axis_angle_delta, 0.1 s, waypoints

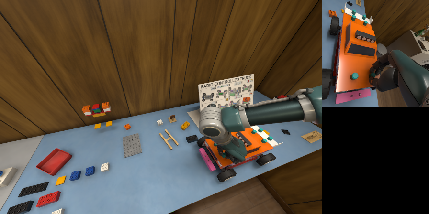R 382 -202 956, 1 -3 -100, -3 -100 3, 9, tips 15 34 124, 24 58 126, 6 58 125, -10 41 57, -22 40 52. Base. Camera 135 14 1398, 72 16 -67, 21 -98 0

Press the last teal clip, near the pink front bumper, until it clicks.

position: 0.0 0.0 0.1; rotation: -0.43 0.46 0.78 0.3; gripper: 0.9; thumb: 0.0 0.0 0.0; index: 0.0 0.1 0.0; middle: 0.0 0.1 0.0; ring: 0.0 -0.1 0.1; little: 0.0 -0.1 0.1
base: 0.0 0.0 0.0
